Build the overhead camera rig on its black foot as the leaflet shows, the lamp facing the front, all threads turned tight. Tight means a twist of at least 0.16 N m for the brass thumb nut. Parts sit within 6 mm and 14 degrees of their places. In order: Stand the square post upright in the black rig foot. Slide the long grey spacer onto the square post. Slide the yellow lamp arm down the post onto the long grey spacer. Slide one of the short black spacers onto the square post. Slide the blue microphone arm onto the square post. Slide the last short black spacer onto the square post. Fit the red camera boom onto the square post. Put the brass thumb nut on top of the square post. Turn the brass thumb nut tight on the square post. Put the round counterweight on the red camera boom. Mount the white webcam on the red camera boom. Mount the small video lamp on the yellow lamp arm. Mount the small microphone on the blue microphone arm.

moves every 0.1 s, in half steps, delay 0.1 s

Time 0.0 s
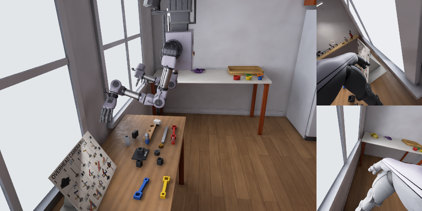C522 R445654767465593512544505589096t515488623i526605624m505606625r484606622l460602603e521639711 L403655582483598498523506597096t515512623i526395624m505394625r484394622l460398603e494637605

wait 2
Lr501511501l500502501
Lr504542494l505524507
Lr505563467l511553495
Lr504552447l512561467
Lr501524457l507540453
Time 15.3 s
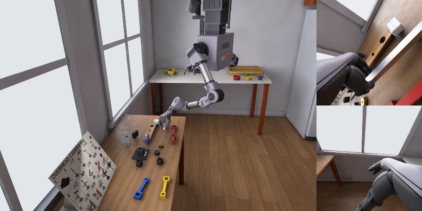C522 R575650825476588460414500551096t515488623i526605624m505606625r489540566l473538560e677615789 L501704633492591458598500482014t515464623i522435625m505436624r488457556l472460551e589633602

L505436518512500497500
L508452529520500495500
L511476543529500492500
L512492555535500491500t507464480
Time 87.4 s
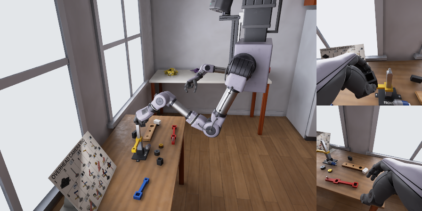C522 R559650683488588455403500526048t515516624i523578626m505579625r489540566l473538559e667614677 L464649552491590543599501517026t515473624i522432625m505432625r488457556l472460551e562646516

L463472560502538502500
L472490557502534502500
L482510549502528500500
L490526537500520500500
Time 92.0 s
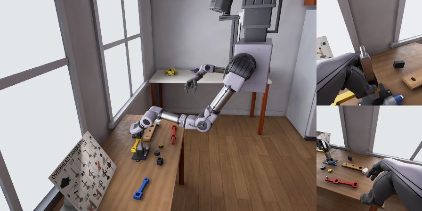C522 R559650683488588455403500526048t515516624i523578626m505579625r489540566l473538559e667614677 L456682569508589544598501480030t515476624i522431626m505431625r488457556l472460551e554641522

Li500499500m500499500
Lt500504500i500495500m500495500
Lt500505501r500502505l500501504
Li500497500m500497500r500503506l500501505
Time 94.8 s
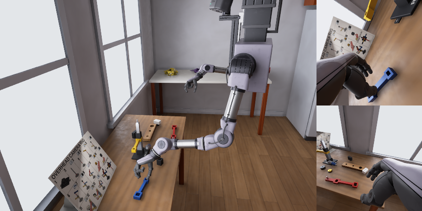C522 R559650683488588455403500526048t515516624i523578626m505579625r489540566l473538559e667614677 L466708494486591460594500467035t515478625i523428625m505428625r489460566l473463560e573647490

hold
hold
L498508498
L497518493
L495534485
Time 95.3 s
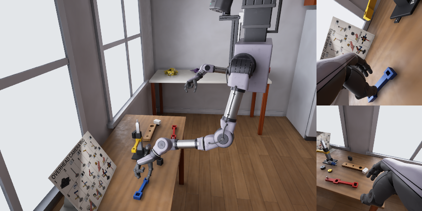C522 R559650683488588455403500526048t515516624i523578626m505579625r489540566l473538559e667614677 L466708494486591460594500467035t515478625i523428625m505428625r489460566l473463560e573647490

L494544480
L492546480
L493540482t500497500i500502500m500501500
L497528487t500495499
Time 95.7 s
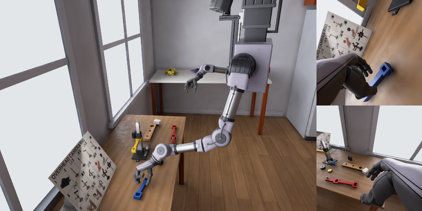C522 R559650683488588455403500526048t515516624i523578626m505579625r489540566l473538559e667614677 L465716490486591460594500467035t515478625i523428625m505428625r489460566l473463560e570647491

L497516493t501486497i499507499m500506499r500500498l500500498
L498506498t500499500i500501500m500501500r500500499l500499500
Lm500501500r500500501l500500501
Lt499506501r500500501l500500501
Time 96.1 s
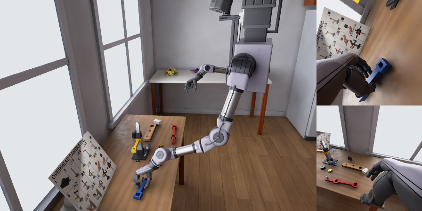C522 R559650683488588455403500526048t515516624i523578626m505579625r489540566l473538559e667614677 L464720489486591460594500467023t516470623i522432625m505432625r489460565l473462559e568646492

Lt500501500i500501500m500501500
Lt500496500i500504500m500504500
hold
Lt500496500i500504500m500504500
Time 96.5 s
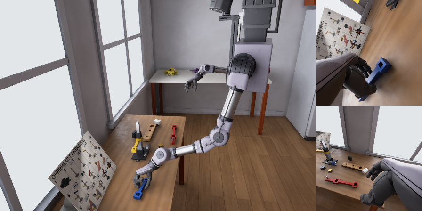C522 R559650683488588455403500526048t515516624i523578626m505579625r489540566l473538559e667614677 L464720489486591460594500467026t515474624i522433625m505432625r489460566l473462560e568646492

Lt500496500i500505500m500504500
Lm500504500
Lt500497500i500505500m500504500
Lt500496500i500505500m500504500
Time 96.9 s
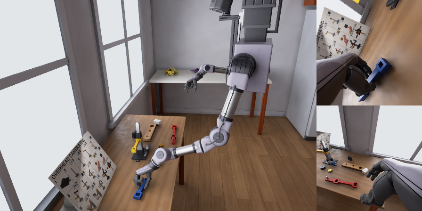C522 R559650683488588455403500526048t515516624i523578626m505579625r489540566l473538559e667614677 L464720489486591460594500467016t515469624i522438625m505438625r489460566l473462560e568646492

Lt500501500i500503500m500505500
Lt501492497i500504498m500503498
Lt503475490i499512495m500510495r500500497l500500498
Lt505460480i499518492m500516491
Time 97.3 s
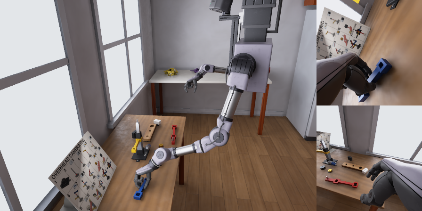C522 R559650683488588455403500526048t515516624i523578626m505579625r489540566l473538559e667614677 L464720489486591460594500467013t515469624i522441626m505441625r489460566l473462560e568646492

Lt504467485i499516493m500514493r500500497l500500497
L500496500t503472488i499515494m500513494r500500497
L500490500r500500497l500500498
L498478500r500500497l500500498
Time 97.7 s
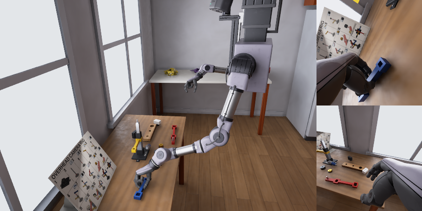C522 R559650683488588455403500526048t515516624i523578626m505579625r489540566l473538559e667614677 L464720489486591460594500467010t515465624i522441625m505441625r489460562l473462557e568646492

L498466500
L498454502m500513493r500499497l500500498
L500450502t505468485i499517493m500515492l500499498
L500460500t505465482i498519492m500517491r500499497l500499498
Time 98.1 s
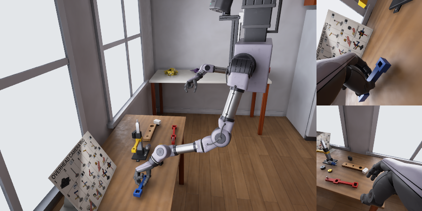C522 R559650683488588455403500526048t515516624i523578626m505579625r489540566l473538559e667614677 L464714489486591460594500467010t515466624i522441625m505441625r489460559l473462555e570646489

L500474498t506461478i498521490m500519489r500499498l500499498
L500486500l500499498
Lt506462479r500498499
Ll500499499
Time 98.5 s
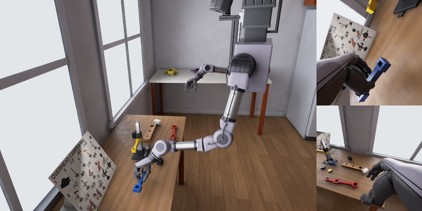C522 R559650683488588455403500526048t515516624i523578626m505579625r489540566l473538559e667614677 L464708489486591460594500467010t515465623i522440625m505441625r488458556l473461552e571646486

hold
L498498500
L495488495
L488472487500498500500
L479450475500496500500
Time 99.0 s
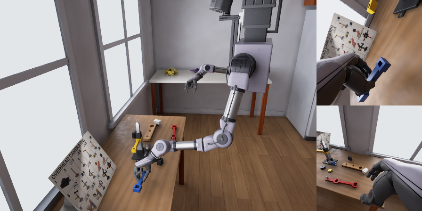C522 R559650684488588455403500526048t515516624i523578626m505579625r489540566l473538559e667614677 L464707488486591460594500467010t515465623i522440625m505441625r488457556l472460551e571646486

L468430467502496500500
L461414461502496500500
L458404457502494500500
L458400457502494500500
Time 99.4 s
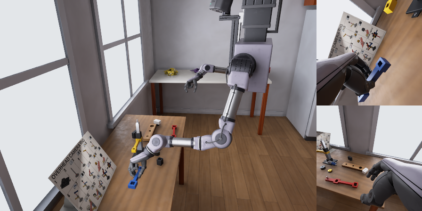C522 R559650683488588455403500526048t515516624i523578626m505579625r489540566l473538559e667614677 L458694482487591461595501469010t515465623i522440625m505441625r488457556l472460551e567642479

L456398454502494500500
L456400454500494502500
L456400454500494502500
L456400454502494500500
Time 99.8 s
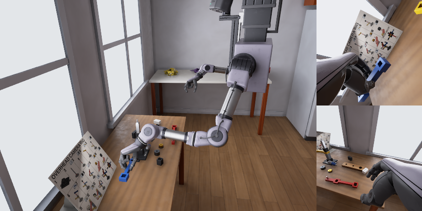C522 R559650683488588455403500526048t515516624i523578626m505579625r489540566l473538559e667614677 L450674473488591461596502473010t515465623i522440625m505441625r488457556l472460551e558634469

L456400454502494500500
L460408459
L467420464500496502500
L475442472
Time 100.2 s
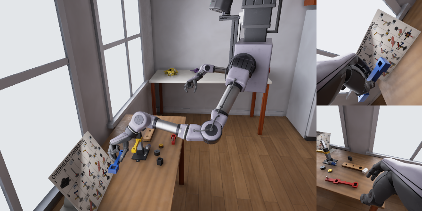C522 R559650683488588455403500526048t515516624i523578626m505579625r489540566l473538559e667614677 L441654464489592462597502477010t515465623i522440625m505441625r488457556l472460551e549624463

L483460482500498500500
L491480492500498500500
hold
hold
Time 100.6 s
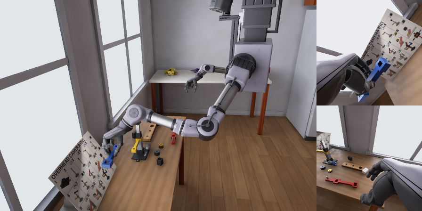C522 R559650683488588455403500526048t515516624i523578626m505579625r489540566l473538559e667614677 L437645460489592461598503479010t515465623i522440625m505441625r488457556l472460551e544619462

hold
hold
B501496500
B503489500
B506479500
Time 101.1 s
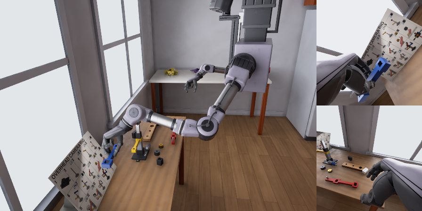C522 R559650684488588454403500526048t515516624i523578626m505579625r489540566l473538559e667614677 L437645460489591461598503479010t515465623i522440625m505441625r488457556l472460551e544619463

B508470499
B510462499
B512455499
B514448499
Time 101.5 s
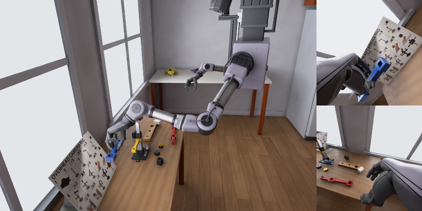C522 R561650698488588455403500526048t515516624i523578626m505579625r489540566l473538559e669614688 L439645474489592461598503479010t515465623i522440625m505441625r488457556l472460551e546619474

B515442499
B517436498
L502502502 B517433498
B518431498
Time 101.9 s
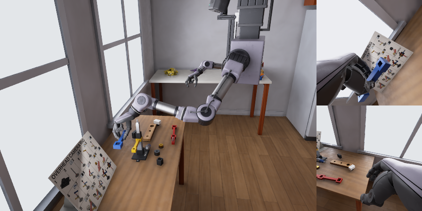C522 R566650723488588455404500527048t515516624i523578626m505579625r489540566l473538559e674614712 L444645500489592461598503478010t515465623i522440625m505441625r488457556l472460551e550619498

B518430499
B519429499
B519429498
B518432498
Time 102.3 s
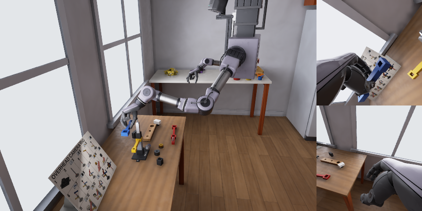C522 R572650753487588455404500527048t515516624i523578626m505579625r489540566l473538559e680614741 L449645531488592461597503478010t515465623i522440625m505441625r488457556l472460551e555619528

B517434498
B517437499
B516441499
B514448499
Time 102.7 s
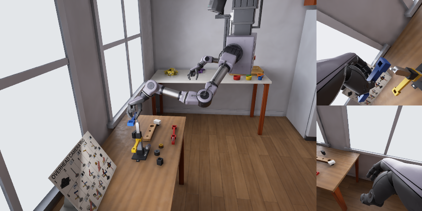C522 R578650781487588455404500527048t515516624i523578626m505579625r489540566l473538559e686614769 L454645559488592462597503477010t515465623i522440625m505441625r488457556l472460551e560619556

B512454499
B510462499
B507470499
B505478499
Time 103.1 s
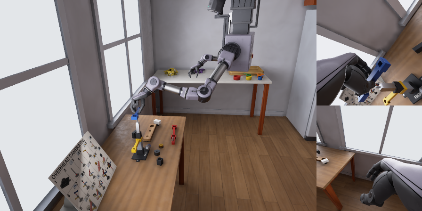C522 R582650799487588455404500528048t515516624i523578626m505579625r489540566l473538559e690614789 L457645578488592462597503477010t515465623i522440625m505441625r488457556l472460551e564619576

B503487500
hold
hold
hold
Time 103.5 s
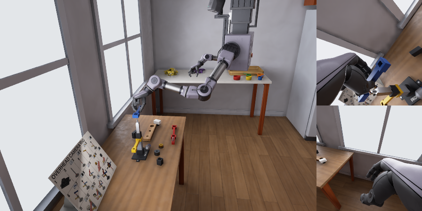C522 R583650804487588455404500528048t515516624i523578626m505579625r489540566l473538559e691614795 L458645582488591461597503477010t515465623i522440625m505441625r488457556l472460551e565619583

hold
hold
hold
R504500503 L500504500
R507500505 L502510502
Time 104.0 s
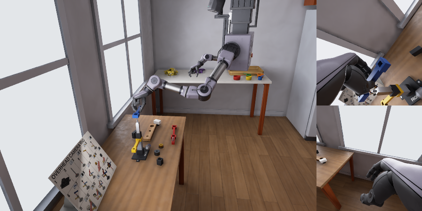C522 R583650803487588455404500528048t515516624i523578626m505579625r489540566l473538559e691614795 L458645582488592461597503477010t515465623i522440625m505441625r488457556l472460551e565619582

R509500508 L503518505
R509500508 L505524507
L505528507
L505528507
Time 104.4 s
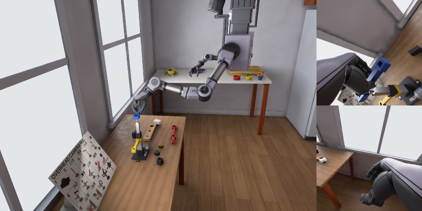C522 R585650805487588455404500528048t515516624i523578626m505579625r489540566l473538559e693610796 L458648583488592462597503477010t515465623i522440625m505441625r488457556l472460551e566621583

R500500500 L503520505
L501512504
L502506502
hold
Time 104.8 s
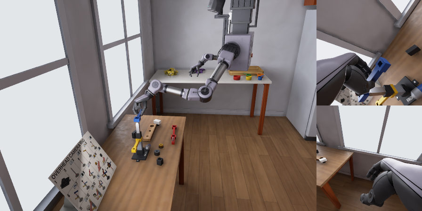C522 R585650805487588455404500528048t515516624i523578626m505579625r489540566l473538559e693610797 L459653584488592462597503477010t515465623i522440625m505441625r488457556l472460551e567623584

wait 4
Lt506463480i498522490
L500498498
hold
hold
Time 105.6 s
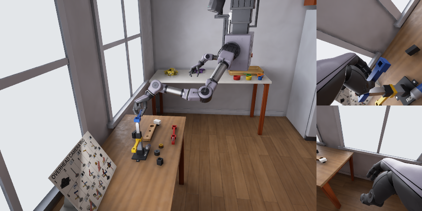C522 R585650805487588455404500528048t515516624i523578626m505579625r489540566l473538559e693610797 L459653584488592462597503477010t515465623i522440625m505441625r488457556l472460551e567623584

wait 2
L500502502
L500506502498500500500
L500510502
L500510500
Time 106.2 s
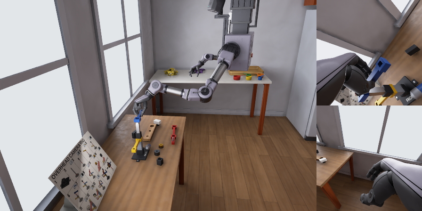C522 R585650805487588455404500528048t515516624i523578626m505579625r489540566l473538559e693610797 L459654584488591461597503477010t515465623i522440625m505441625r488457556l472460551e567623585

L500510500
L500512500
L500512500
L500510500
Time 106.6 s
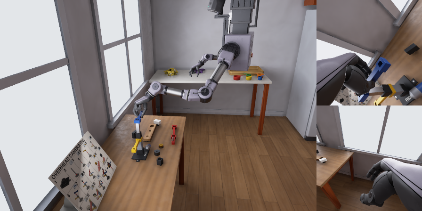C522 R585650805487588455404500528048t515516624i523578626m505579625r489540566l473538559e693610797 L459656584488591461597503477010t515465623i522440625m505441625r488457556l472460551e568624586

L500506500
hold
hold
hold
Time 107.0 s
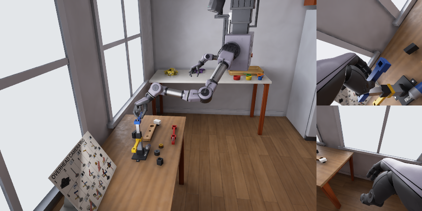C522 R585650805487588455404500528048t515516624i523578626m505579625r489540566l473538559e693610797 L459657584488591461597503477010t515465623i522440625m505441625r488457556l472460551e568625586

L500510500
L500526500
L500546502
L500558502
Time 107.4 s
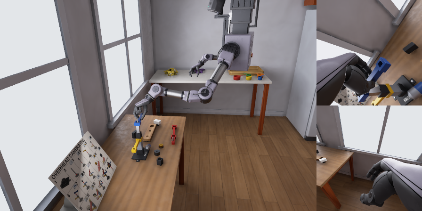C522 R585650805487588455404500528048t515516624i523578626m505579625r489540566l473538559e693610797 L459661584488591461597503477010t515465623i522440625m505441625r488457556l472460551e568625587

L500558502
L500548502
L500534502
L500522502
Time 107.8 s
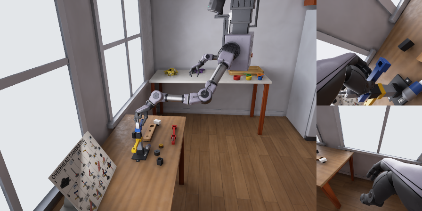C522 R585650805487588455404500528048t515516624i523578626m505579625r489540566l473538559e693610797 L459672584488591461597502477010t515465623i522440625m505441625r488457556l472460551e569629592

L500512500
L500506500
L500502500
hold
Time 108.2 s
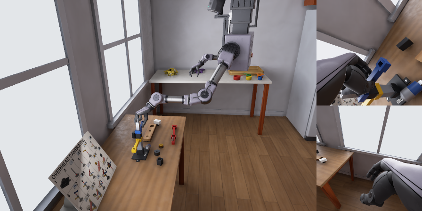C522 R585650805487588455404500528048t515516624i523578626m505579625r489540566l473538559e693610797 L459675584488591461597503477010t515465623i522440625m505441624r488457556l472460551e569630593

hold
Lt503480493i499512496m500510495
Lt501500500i500501500m500501500
Lt500501500i500499500m500499500
hold
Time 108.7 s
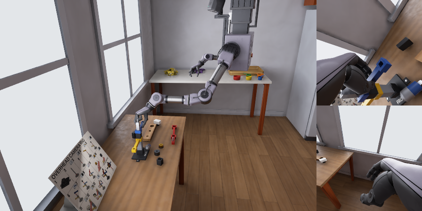C522 R585650805487588455404500528048t515516624i523578626m505579625r489540566l473538559e693610797 L459675585488591461597503477011t515466624i522440625m505440625r488457556l472460551e569630593

Lt500499499i500499499m500499499
Lt500500499i500499500m500499500
Lt500503500i500496500m500497500
Lt500503500m500496500
R498500498 L500496502t500505500i500495500m500495500r500501502l500501502
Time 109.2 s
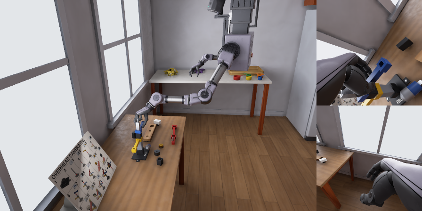C522 R585650805487588455404500528048t515516624i523578626m505579625r489540566l473538559e693610797 L459675585488591461597503477016t515468623i522437625m505438625r488457556l472460551e569630593

R495500495 L501488504t500507500i501494500m500493500r500503506l500501504
R491500492 L502476509500498500500t500506501m500495501r500503506l501502505
R489500492 L504466513502496500500r500502507l500502505
R493500495 L503464515506492501500r500501505l500501504
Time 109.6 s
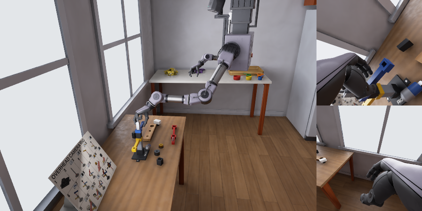C522 R584650804487588455404500528048t515516624i523578626m505579625r489540566l473538559e692612796 L459672585488591461597503477030t515475624i522430625m505430625r489459560l473461555e569630593

L506468511509486504500l500500503
L509480504515480507500r500500502
L513494496519474508500l500500501
R500500500 L518502489521470508500
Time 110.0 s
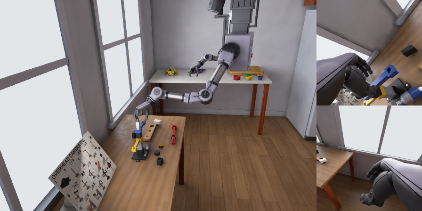C522 R583650803487588455404500528048t515516624i523578626m505579625r489540566l473538559e691614795 L461666588489593466599507487033t515477624i523430625m505430626r489460565l473462559e570629590

L523506486521470508500
L528510483521470508500
L531512477523470508500
L534514472523470508500t500503500i500497500m500497500
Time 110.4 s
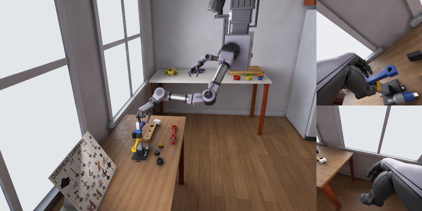C522 R583650803487588455404500528048t515516624i523578626m505579625r489540566l473538559e691614795 L465667586490597478599513509033t515477624i523430625m505430626r489460566l473463559e575629585

L539520469523470508500t500507500i501493500m500493500
L541524465521470508500t500509500i501491500m500491500
L544528461523468508500
L545532456523468508500
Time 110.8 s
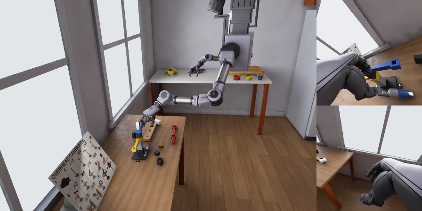C522 R583650804487588455404500528048t515516624i523578626m505579625r489540566l473538559e691614795 L473671580487599491593515532044t515483625i523423625m505423626r489460566l473463559e583626575

L544536451523468508500
L545540445522468510500
L544544441521470510500
L542552437521470508500
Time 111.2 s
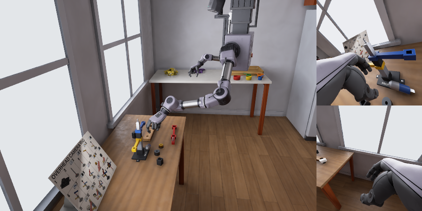C522 R583650804487588455404500528048t515516624i523578626m505579625r489540566l473538559e691614795 L482678571481598503582514555051t515486624i523420625m505420626r489460566l473463559e591620565

L542558431523470508500
L538562428523470508500
L535564423521470508500
L529566424521470508500
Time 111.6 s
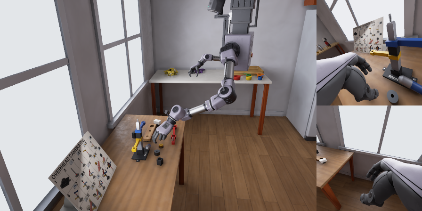C522 R583650803487588455404500528048t515516624i523578626m505579625r489540566l473538559e691614795 L490690557474596513568509573051t515486624i523420625m505420626r489460566l473463559e597617562

L524564427519472508500
L517552442513478507500
L510538459509486504500
L504522476506492503500
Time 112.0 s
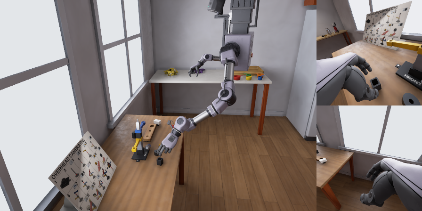C522 R583650803487588455404500528048t515516624i523578626m505579625r489540566l473538559e691614795 L495702543466592520553501585051t515486624i523420625m505420626r489460566l473463559e597623566

L502508490
hold
L500500500
hold
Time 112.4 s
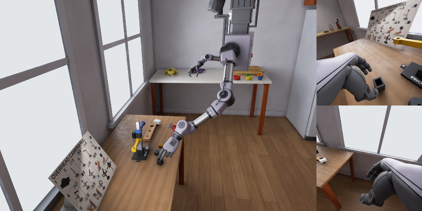C522 R583650803487588455404500528048t515516624i523578626m505579625r489540566l473538559e691614795 L495705540464591521550500587051t515486624i523420625m505420626r489460566l473463559e596624568

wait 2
L496508501
L491518502
L484532507
L482542511
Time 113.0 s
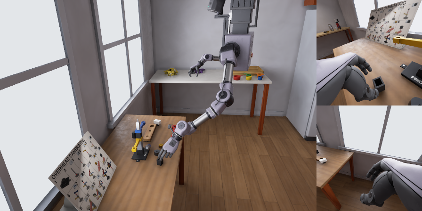C522 R583650803487588455404500528048t515516624i523578626m505579625r489540566l473538559e691614795 L494707540464591521550500587051t515486624i523420625m505420626r489460566l473463559e595626570

L481546513
L484540511t500497500i500502500m500502500
L489528506t500495499m500502499
L493516503t501487498i500506499m500506498r500500498l500500499
